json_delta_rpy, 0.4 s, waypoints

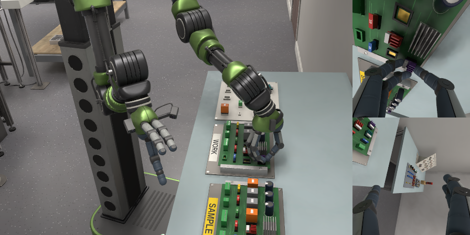R 459 -582 258, 67 -62 -41, 30 -28 91, 126, tips 0 -75 146, 12 74 147, -12 74 147. L 606 -234 43, 0 -24 -97, 85 52 -13, 10, tips 0 12 144, 12 -23 148, -12 -6 143. Base. Camera 775 -1138 787, -37 75 -54, 91 40 -8

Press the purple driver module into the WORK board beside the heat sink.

{"right": {"position": {"x": 1.1, "y": -0.6, "z": -0.6}, "index": {"index_x": 0.0, "index_y": -0.1, "index_z": 0.0}, "middle": {"middle_x": 0.0, "middle_y": -0.1, "middle_z": 0.0}}, "left": {"position": {"x": 0.5, "y": -0.3, "z": -2.2}, "rotation": {"roll": 0.0, "pitch": 0.1, "yaw": 0.1}, "grip": 0.15, "thumb": {"thumb_x": 0.0, "thumb_y": 4.6, "thumb_z": -0.1}, "index": {"index_x": 0.0, "index_y": -3.9, "index_z": -1.0}, "middle": {"middle_x": 0.0, "middle_y": -4.2, "middle_z": -0.6}}, "base": {"forward": 0.1, "left": -0.1, "turn_left": 0.0}}
